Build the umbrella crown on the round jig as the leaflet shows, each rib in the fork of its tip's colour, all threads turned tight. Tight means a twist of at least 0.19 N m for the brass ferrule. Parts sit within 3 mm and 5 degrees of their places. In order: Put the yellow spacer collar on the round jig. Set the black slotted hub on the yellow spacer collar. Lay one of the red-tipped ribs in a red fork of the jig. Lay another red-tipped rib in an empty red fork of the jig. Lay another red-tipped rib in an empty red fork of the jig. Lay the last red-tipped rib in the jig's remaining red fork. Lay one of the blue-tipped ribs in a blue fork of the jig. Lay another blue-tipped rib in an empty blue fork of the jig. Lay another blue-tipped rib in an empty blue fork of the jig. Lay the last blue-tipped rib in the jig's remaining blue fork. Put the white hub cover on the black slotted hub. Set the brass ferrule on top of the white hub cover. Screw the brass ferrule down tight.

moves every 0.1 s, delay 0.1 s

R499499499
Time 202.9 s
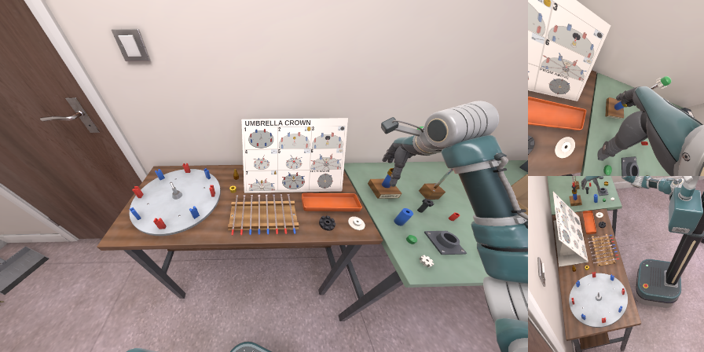C542 R596586355500600500533500594096t515488623i521606624m504606625r487607622l472604602e606583265

R499497499
R499490499e500491500
R498481500e500482500
R498474500e500476501
R498474499e500477502
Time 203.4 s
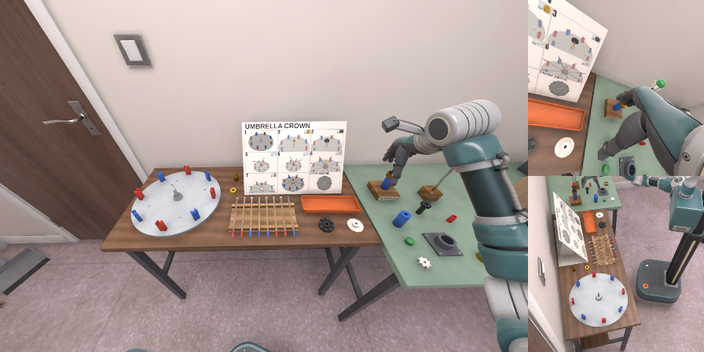C542 R596585355500600500533500594096t515488623i521606624m504606625r487607622l472604602e605584265

R499477499e500480501
R499480499e499481500
R499480500e499480499
R498480500e500479499
R498484499e500482498
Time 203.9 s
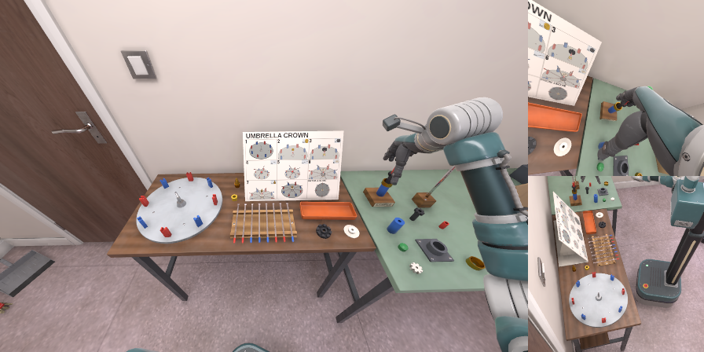C542 R596585355500600500533500594096t515488623i521606624m504606625r487607622l472604602e605584266

hold
R499498499
hold
hold
hold
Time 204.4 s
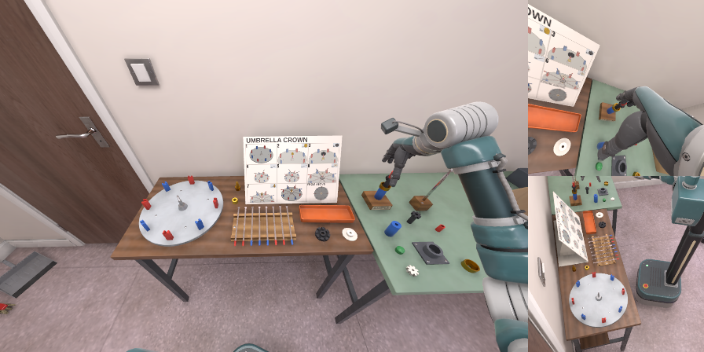C542 R596586355500600500533500594096t515488623i521606624m504606625r487607622l472604602e605584265

hold
B500506502
B500515504
B501526508
B501536511
B501545514
